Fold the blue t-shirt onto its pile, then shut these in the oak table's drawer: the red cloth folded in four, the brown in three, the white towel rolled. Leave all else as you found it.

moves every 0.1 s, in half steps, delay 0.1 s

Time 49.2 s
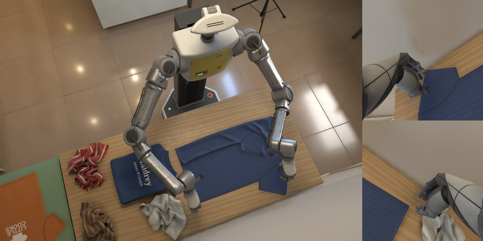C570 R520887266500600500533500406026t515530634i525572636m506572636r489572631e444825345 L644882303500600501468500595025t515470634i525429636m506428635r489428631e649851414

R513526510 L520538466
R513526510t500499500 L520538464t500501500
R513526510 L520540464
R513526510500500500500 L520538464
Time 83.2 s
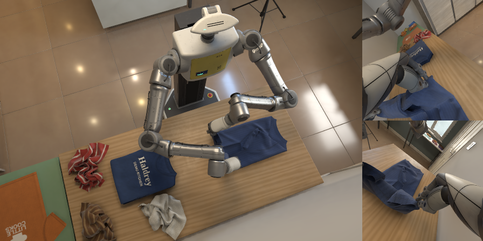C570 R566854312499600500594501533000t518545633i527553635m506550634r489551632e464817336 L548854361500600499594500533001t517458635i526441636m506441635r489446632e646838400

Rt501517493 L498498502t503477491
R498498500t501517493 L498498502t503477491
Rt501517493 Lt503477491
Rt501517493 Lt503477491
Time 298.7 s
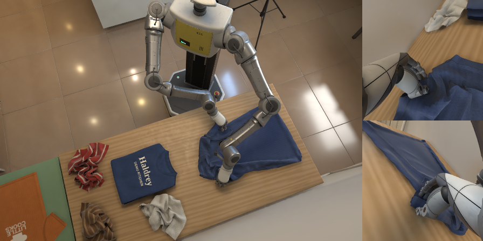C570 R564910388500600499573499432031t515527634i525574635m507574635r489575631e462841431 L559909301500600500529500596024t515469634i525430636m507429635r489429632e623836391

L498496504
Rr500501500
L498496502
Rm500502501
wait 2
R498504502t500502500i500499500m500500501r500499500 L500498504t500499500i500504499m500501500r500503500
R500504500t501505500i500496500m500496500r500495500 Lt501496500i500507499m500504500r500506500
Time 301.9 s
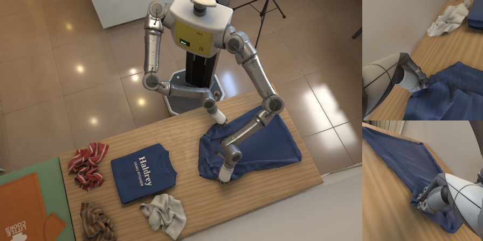C570 R563902388500600499573499431000t516538636i525553635m506556635r489551632e459836429 L559899300500600500529500596000t517460636i524446636m506447636r489448632e626830390

R461448540502486500500t503528489 L503438478500494500500t503474490
R456450545502484500500t503528490 L503438478t503474490
R458450545502484500500t503528489 L502438480500496500500t503474490
R459450543502484502500t503527489 L504438480500494498500t503474490
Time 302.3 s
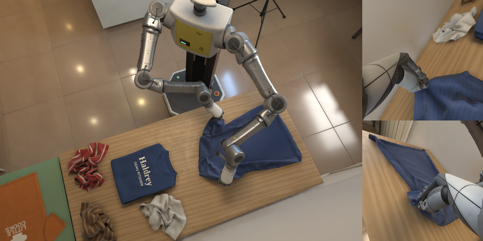C570 R555890396501600499579499438000t517540636i525556636m507557636r489551632e448829427 L560886296500600500527500596000t517460636i524446636m506447636r489448632e626823387

R459448543502484502500t503527489 L505438478500494498500t503474490
R459448543502484500500t503527489e454444501 L503438478500494500500t503474490
R461448544502484500500t503527489 L502438480500494500500t503474490
R458450545502484500500t503527490 L502438480498494500500t503474490
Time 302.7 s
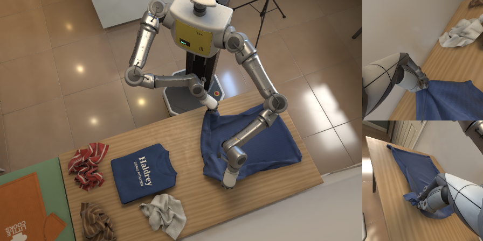C570 R546879405500600499585499448000t517540636i525556636m507557636r489551632e437819428 L561873291500600500522500597000t517460636i524446636m506447636r489448632e624817384

R467460536502486500500t503527490 L502452486498496500500t503474490
R486480518t503527490 L501476494t503474490
Rt503527489 L500492500t503474490
R500500502t503527489m499491496 Lt503474490
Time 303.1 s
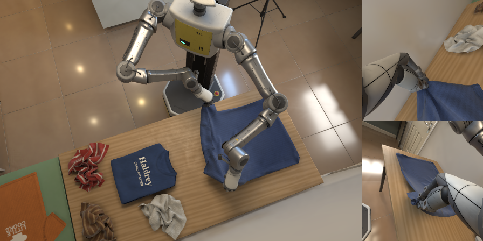C570 R540871411501600499590499456000t517540636i525556636m507557636r489551632e429811429 L561864287500600500519500598000t517460636i524446636m506447636r489448632e622813383

Rt503527489 Lt503474490
Rt503527490 Lt503474490
Rt503527490 Lt503474490
Rt503527490 Lt503474490
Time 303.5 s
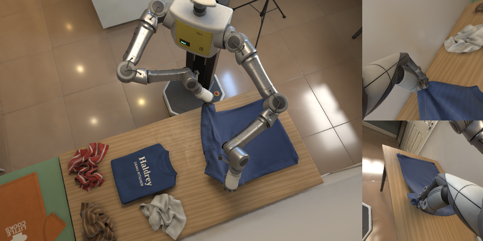C570 R540871411500600500590500456000t517540636i525556636m506557636r489551632e429811429 L561864287500600500519500598000t517460636i524446636m506447636r489448632e622813383

Rt503527489 Lt503474490
Rt503527489 Lt503474490
Rt503527489 Lt503474490
Rt503527490 Lt503474490
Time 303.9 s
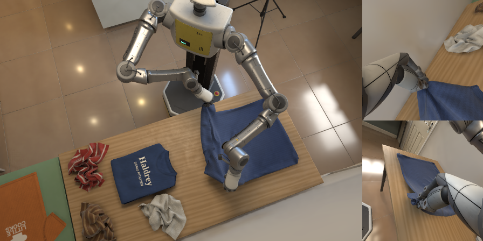C570 R540871411500600500590500456000t517541636i525556636m506557636r489551632e429811429 L561864287500600500519500598000t517460636i524446636m506447636r489448632e622813383

Rt503527490 Lt503474490
Rt503527490 Lt503474490
Rt503527489 Lt503474490
Rt503527489i496484494 L500496502t503474490
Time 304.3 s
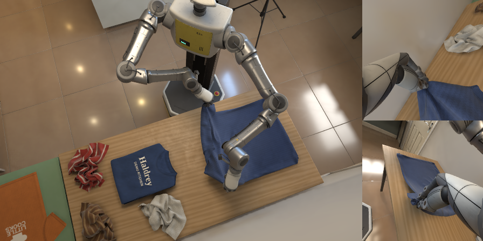C570 R540871411500600500590500456000t517541636i525556636m506557636r489551632e429811429 L561864287500600500519500598000t517460636i524446636m506447636r489448632e622813383

R498496500500498500500t503527489 L503496488500498500500t503474490
R499492494500496500500t503527489 L505494472500496500500t503474490e472496485
R497488490500496500500t503528489 L506494463500494500500t503474490
R497488490498494500500t504528489 L509494461500494500500t503474490
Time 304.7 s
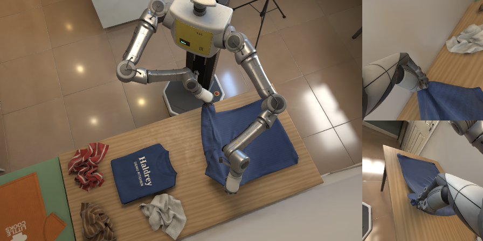C570 R540871410500600500591500458000t517540636i525555636m506556636r489551632e429809429 L562864283500600500517500598000t517460636i524446636m506447636r489448632e620813381

R497490490498494500500t504528489 L508494463498494500500t503474490
R497490492500494500500t504528489 L508492463498494500500t503474490
R497488492500494500500t504528489 L508492463498494500500t503474490
R497490492500494500500t504528489 L508494465498494498500t503474490
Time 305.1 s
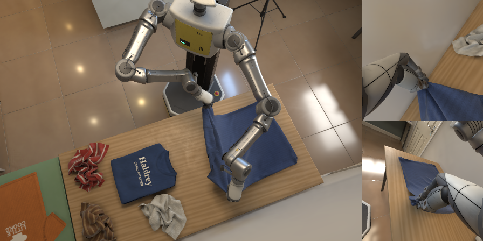C570 R539869407500600500593500462000t517540636i525555636m506556636r489551632e429805428 L565863273500600501513499599000t517460636i524446636m506447636r489448632e612813378

R498494496t504528489 L505494478t503474490
R500496500t504528489 L501494494498498500500t503474490
Rt504528489 L500496502t503474490
Rt504528489 Lt503474490
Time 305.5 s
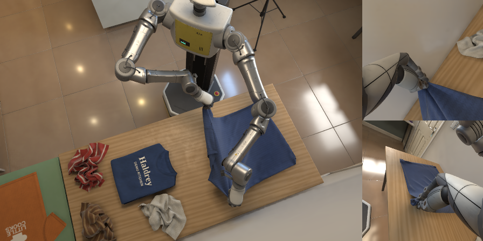C570 R539868406500600500593500464000t517540636i525555636m506556636r489551632e429802428 L565863269500600500511500599000t517460636i524446636m506447636r489448632e606812375

Rt504528489 Lt503474490
Rt504528489 Lt503474490
Rt504528489 Lt503474490
R497500506t504528489 Lt503474490
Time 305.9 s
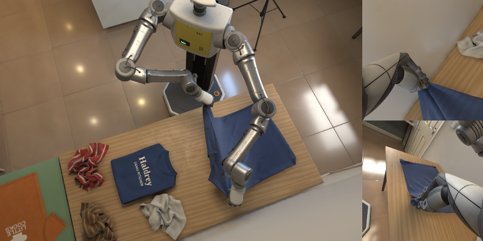C570 R539868406500600500593500464000t517540636i525555636m506556636r489551632e429802428 L565863269500600500511500599000t517460636i524446636m506447636r489448632e606812375

Rt504528489 Lt503474490
Rt504528489 Lt503474490
Rt504528489 Lt503474490
Rt503528489 Lt503474490
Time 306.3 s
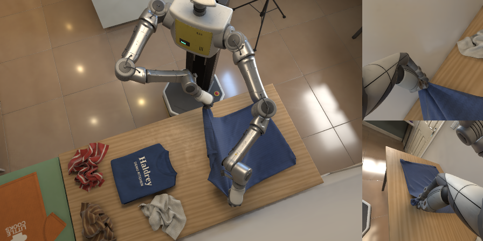C570 R539868406500600500593500464000t517540636i525555636m506556636r489551632e429802428 L565863269500600500511500599000t517460635i524446636m506447636r489448632e606812375

Rt503528489 Lt503474490
Rt503528489 Lt503474490
Rt504528489 Lt503474490
Rt504528489 Lt503474490
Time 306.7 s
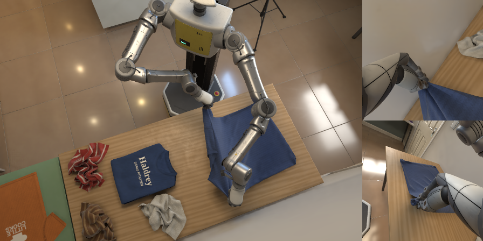C570 R539868406500600500593500464000t517540636i525555636m506556636r489551632e429802428 L565863269500600500510500599000t517460635i524446636m506447636r489448632e606812375

Rt503528489 Lt503474490
Rt503528489 L500496504t503474490
Rt503528489 Lt503474490
Rt503528489 Lt503474490
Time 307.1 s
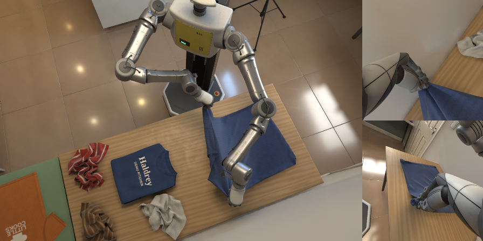C570 R539868406500600500593500464000t517540636i525555636m506556636r489551632e429802428 L566863269500600500511500599000t517460635i524446636m506447636r489448632e606812375

Rt503528489 Lt503474490
Rt503528489 Lt503474490
Rt503528489 Lt503474490
Rt503528489 Lt503474490
Rt503528489 Lt503474490
Rt503528489 Lt503474490
Rt503528489 Lt503474490
Rt503528489 Lt503474490
Rt503528489 Lt503474490
Rt503528489 Lt503474490
Rt503528489 Lt503474490
Rt503528489 Lt503474490
Rt503528489 Lt503474490
Rt503528489 Lt503474490
R498500504t503528489 L498498504t503474490
R489512507t503528489 L489512507t503474490
R479528510500498500500t503528489 L479530510t503474490
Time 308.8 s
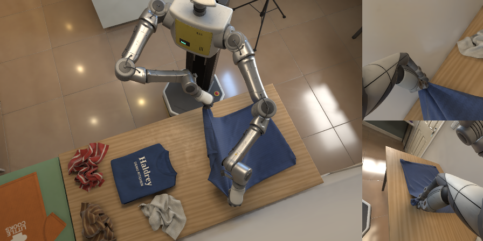C570 R539868406500600500593500464000t517540636i525555636m506556636r489551632e429803428 L565863269500600500511500599000t517460635i524446636m506447636r489448632e606813375

R473536509t503528489 L473540511t503474490
R471536509500498500500t503528489 L471540511t503474490
R473538511t503528489 L473540511t503474490
R475538511500498500500t503528489 L473540511t503474490
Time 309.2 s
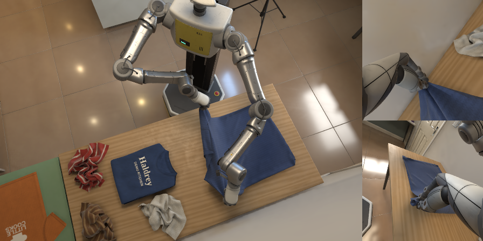C570 R534875407500600500594500465000t517540636i525555636m506556636r489551632e425808431 L560871270500600500511500599000t517460635i524446636m506447636r489448632e604817375

R473536511500498500500t503528489 L475538511t503474490
R473536509t503528489 L473538511t503474490
R473536509500498500500t503528489 L473540511t503474490
R473538509t503528489e482514514 L473542511t503474490e470520498
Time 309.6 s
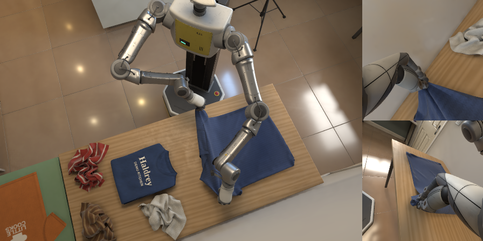C570 R528884409500600500594500466000t517540636i525555636m506556636r489551632e420814434 L554881272500600500511500599000t517460635i524446636m506447636r489448632e600823376

R474538513500498500500t503528489 L475542511t503474490
R474540515500496500500t503528489 L474542513t503474490
R474540517t503528489 L474544517t503474490
R474542517500498500500t503528489 L472544515t503474490
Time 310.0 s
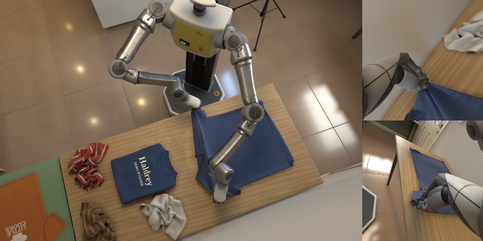C570 R523893411500600500595500468000t517540636i525555636m506556636r489551632e416819438 L549891273500600500510500599000t517460635i524446636m506447636r489449632e595828376

R476542515500496500500t503528489 L472546515t503474490
R474542515500496500500t503528489 L474546515t503474490
R474542515500496500500t503528489 L474546515t503474490
R476538515t503528489 L476542515t503474490
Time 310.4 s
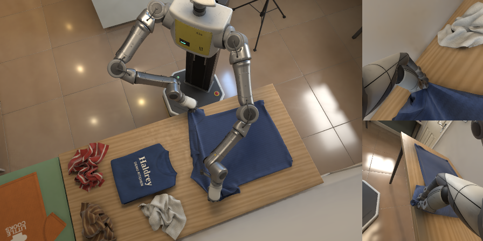C570 R517902414500600500596500471000t517540636i525555636m506556636r489551632e412824443 L543902276500600500511500599000t517460635i524446636m506447636r489449632e590834377

R484524512t503528489 L484526512t503474490
Rt503528489 Lt503474490
R500500502t503528489 L500498504t503474490
Rt503528489 Lt503474490
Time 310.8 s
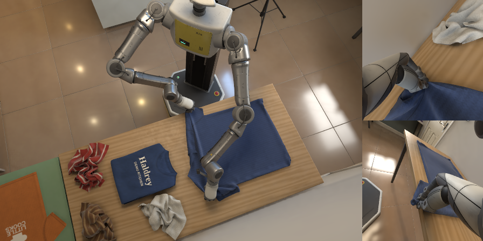C570 R514908415500600500596500472000t517540636i525555636m506556636r489551632e411828446 L539908277500600500511500599000t517460635i524446636m506447636r489449632e586837378

Rt503528489 Lt503474490
Rt503528489 Lt503474490
Rt503528489 L499496506t503474490
R498496502t503528489 L499496506t503474490
Rt503528489 Lt503474490
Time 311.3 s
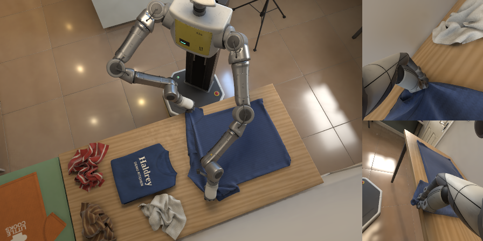C570 R514908415500600500596500472000t517540636i525555636m506556636r489551632e411828446 L539908277500600500511500599000t517460635i524446636m506447636r489449632e586837379

R500498502t503528489 Lt503474490
Rt503528489 Lt503474490
Rt503528489 Lt503474490
Rt503528489 Lt503474490
Rt503528489 Lt503474490
Rt502522492i498491497m500496497r500504500 Lt502480492i499509496m500503497r500496500
Rt500505497i500504500m500506499r500511500 Lt500495497i501495500m501491499r500488501
Rt499492498i499510499m500511498r500516500 Lt498509498i500490499m501484499r500485500
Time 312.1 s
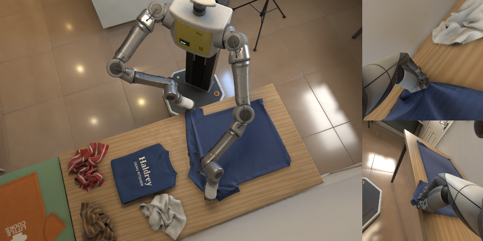C570 R514908415500600500596500472000t517540636i525555636m506557636r489553631e411827446 L539908278500600500511500599000t517459635i525445636m506446636r489447631e586837379

Rt498488498i500517500m500512499r500517500 Lt498513499i500482500m500486499r500483500
Rt498486499i499518499m500512500 Lt497516500i500483500m500485500
Rt499493500i500511499m500507501r500507500 Lt499507500i500490500m500493500r500493500
Ri500503499 Li500498500m500497501
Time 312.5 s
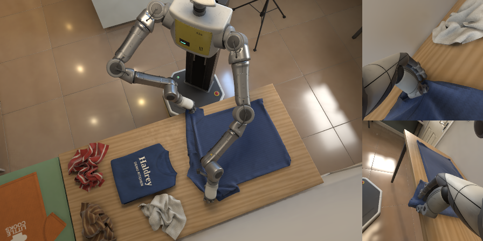C570 R514908415500600500596500472027t515529634i525573636m506571635r489571631e411827446 L539908278500600500511500599028t515472634i525428635m507428635r489428632e586837379

Rt500501501 Lt500499500
hold
Rt500501500 Lt500499501
hold
Rt500499500m500501500r500501500 L500494504t500500501i500499500m500499500r500499500
R500480502 L502478504t500501500
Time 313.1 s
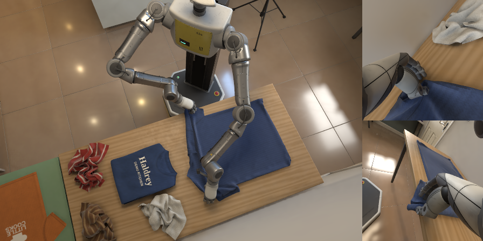C570 R514908415500600500596500472028t515529634i525573635m506573635r489573631e411827446 L539908278500600500511500599028t515472634i525427635m507427636r489427632e586837379

R500458502 L503458504
R500448502 L506446503
R500446500 L508444503e515470490
R500444486 L515440506502512498500
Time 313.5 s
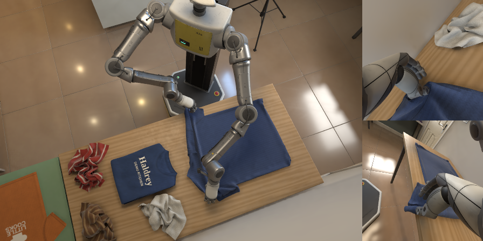C570 R514901415500600500596500472030t515528634i525573635m506574635r489574631e409822444 L540901278500600500510500599030t515473634i525426635m507426636r489426632e590835378

R500442468500502500500 L527436507504524498500
R499440458500504500500 L535432508504530498500
R499440456500504500500 L535432510504532498500
R499438456500504500500e517424478 L535432512506534499500
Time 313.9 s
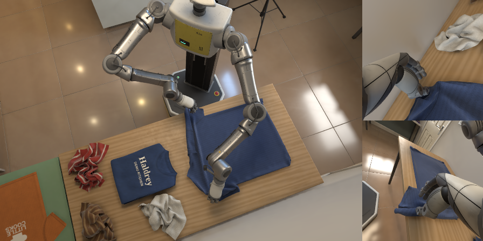C570 R514888408500600500595500470030t515528634i525573635m506574635r489574631e410809440 L546888278502600501525498597030t515473634i525426635m507426636r489426632e600826377

R497438455500506500500e516422482 L535432510506534499500
R497440457500506500500 L535430508504532498500
R497440457 L533430510504532498500
R497440457498504500500 L535434510506532499500
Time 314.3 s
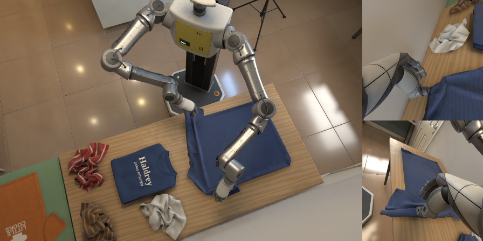C570 R514875398500600500594500467030t515528634i525573635m506574635r489574631e413793437 L553874280504600504548495588030t515473634i525426635m507426636r489426632e609815377

R499440458498506500500 L535434510506532499500
R499460474 L521454509504522498500
R499484494 L507478505502508500500
hold
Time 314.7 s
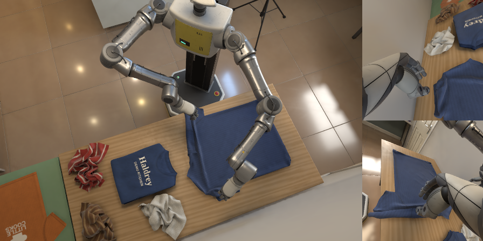C570 R514864389501600500593499464030t515528634i525573635m506574635r489574631e416781436 L560862282506600506565492575030t515473634i525426635m507426636r489426632e612808377

hold
hold
hold
R502500504
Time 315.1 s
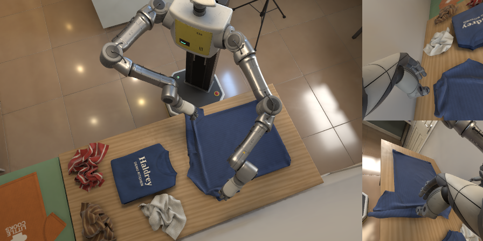C570 R513864389501600500593499464030t515528634i525573635m506574635r489574631e416781436 L560861282506600507566491575030t515473634i525426635m507426636r489426632e612808377

R502500504 L502498504
hold
hold
R510510497500510500500t500499500i500501501r500501500 L514508534498496500500
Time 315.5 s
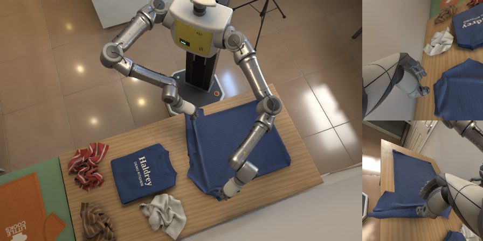C570 R514864389500600500593499464030t515528634i525573635m506574635r489574631e417781436 L561862282506600507566491575030t515473634i525426635m507426636r489426632e612808377

R523522491500520500500t499496500i500505501m500504500r500504500 L529522564498492500500e574500535
R529526489500522500500t499492500i500508500m500508500r500508500 L537526575498490502500
R527524489500522500500t498490500i500510500m500510500r500510500 L535526577498490502500
R524526487498524500500t498489500i500511500m500511500r500511500 L531526576500492502500
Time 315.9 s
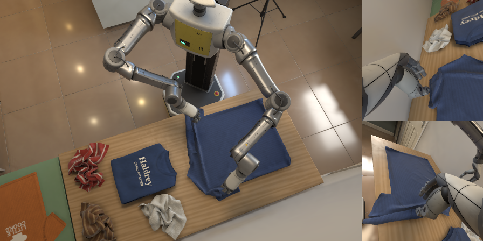C570 R518868387500600500589500453037t514524634i525578636m506578635r489578632e419789433 L566866292505600505562493578030t515473634i525426635m507426636r489426632e626807384

R524528487498524500500t498489500i500511500m500511500r500511500 L531528574500492502500
R526526487498522500500t498489500i500511500m500511500r500511500 L531528574500492502500
R526526487498522500500t498489500i500511500m500511500r500511500 L533528574500492502500
R527526489498522500500t498489499i500511500m500511500r500511500 L533528574500490502500
